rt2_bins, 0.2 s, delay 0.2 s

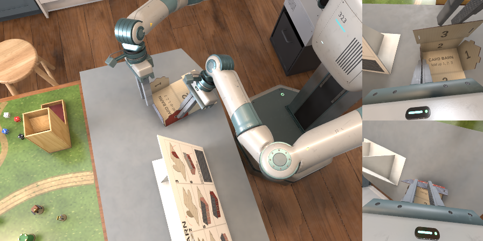R 732 -185 968, 7 40 -91, 10 -91 -40, 34. L 640 -110 895, 56 4 -83, 8 -100 1, 2. Base. Camera 819 293 1937, -15 -34 -93, -90 43 -1

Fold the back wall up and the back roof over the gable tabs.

0 124 128 125 128 131 128 187 128 128 128 128 128 128 255 128 128 128
